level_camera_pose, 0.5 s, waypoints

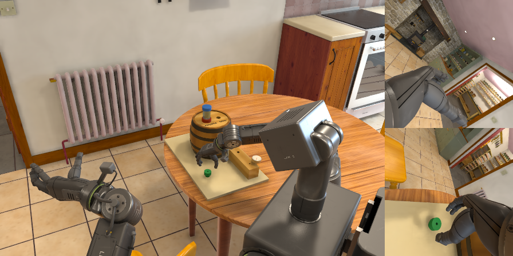R 67 871 1114, 7 98 19, -94 0 35, 52, tips 13 7 105, 20 71 105, 5 71 105, -8 34 55, -18 32 50. L -300 475 614, -43 -11 90, 90 -4 43, 81, tips 13 10 103, 18 -89 104, 3 -89 105, -11 -90 102, -24 -88 86. Base. Camera 949, 0 53 85, 100 0 0
R517718529507598519406500535052t500500500i500500500m500500500r500500500l500500500 L425619403457489590590496543081t500500500i500500500m500500500r500500500l500500500 B500500500

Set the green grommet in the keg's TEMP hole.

R517727529507598519406500535036t500507500i500490500m500490500 L425619404
